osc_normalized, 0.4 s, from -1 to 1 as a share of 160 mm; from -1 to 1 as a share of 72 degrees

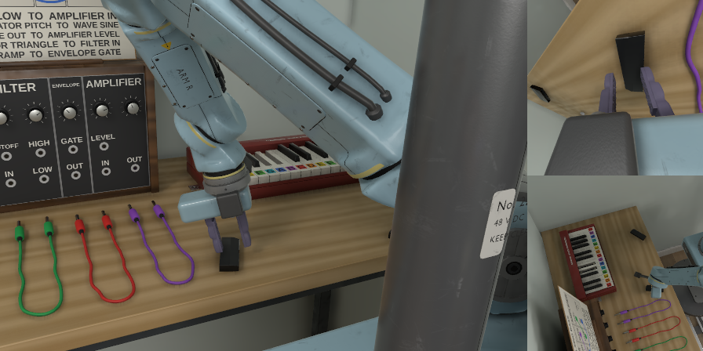R 416 85 32, -10 -23 -97, 38 89 -25, 33. Camera -219 361 415, 84 -41 -37, -42 -91 4

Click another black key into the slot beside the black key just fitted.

[0.017, 0.035, -0.016, 0.000, 0.000, 0.000, 0.07]
